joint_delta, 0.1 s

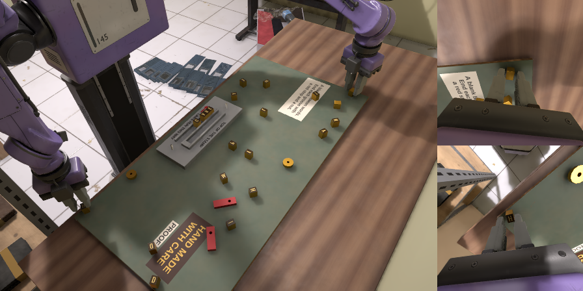R joints 156 15 -20 134 -8 -22 24, 337 -363 54, -1 0 -100, 49 87 -1, 19. L joints 94 32 61 44 -42 -88 -70, 654 364 41, 0 0 -100, 97 -24 0, 22. Torso joints 713. Camera 871 -423 687, -46 46 -76, 76 64 -8

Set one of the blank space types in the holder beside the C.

L493499498500496511495500
